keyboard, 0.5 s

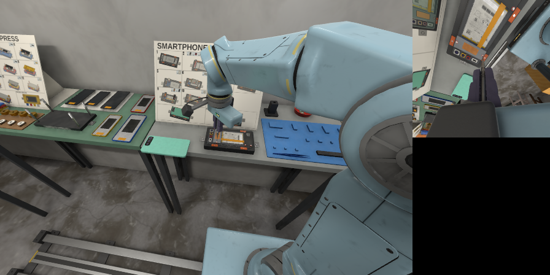R 35 325 366, 1 100 1, 57 0 -82, 7. Base. Head 8 46. Camera 426, 0 72 70, 100 0 0

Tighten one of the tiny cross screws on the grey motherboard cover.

> a2 r1 s2 k1 q53 x6
